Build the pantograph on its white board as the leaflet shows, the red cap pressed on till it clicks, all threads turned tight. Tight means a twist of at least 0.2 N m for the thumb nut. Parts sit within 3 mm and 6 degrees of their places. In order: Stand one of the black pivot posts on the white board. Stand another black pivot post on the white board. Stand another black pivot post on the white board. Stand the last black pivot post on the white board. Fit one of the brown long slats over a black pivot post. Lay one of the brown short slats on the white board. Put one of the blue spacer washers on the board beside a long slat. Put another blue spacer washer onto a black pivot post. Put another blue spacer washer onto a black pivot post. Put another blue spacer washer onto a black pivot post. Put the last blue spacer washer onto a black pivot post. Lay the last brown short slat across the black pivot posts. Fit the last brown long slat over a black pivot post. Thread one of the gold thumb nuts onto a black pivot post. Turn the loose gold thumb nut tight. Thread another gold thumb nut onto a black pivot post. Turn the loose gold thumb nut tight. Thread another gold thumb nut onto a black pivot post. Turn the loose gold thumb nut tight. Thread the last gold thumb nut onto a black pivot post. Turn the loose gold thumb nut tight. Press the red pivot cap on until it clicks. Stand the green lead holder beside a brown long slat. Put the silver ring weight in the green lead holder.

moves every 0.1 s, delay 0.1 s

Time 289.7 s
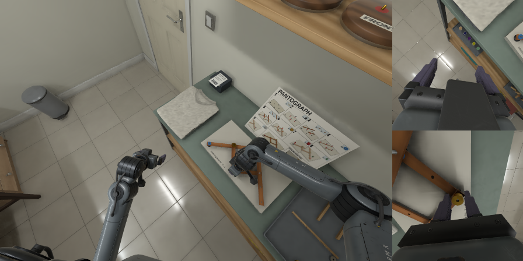C565 R549706289500600500435500424033e603607248 L447679302509588546598502478094e426648189

R500500500500446500500
R500500500500445500500e498486510
R500500500500445500500
R500500500500445500500
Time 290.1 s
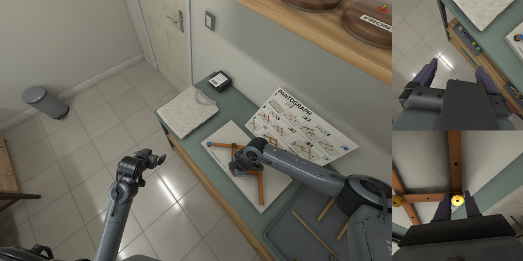C565 R549706289500600500513500401033e603602252 L447680302509588546598502478094e426648189

R499500499500446500500
R499500500500446500500e496485510
R500500500500445500500
R500499501500445500500
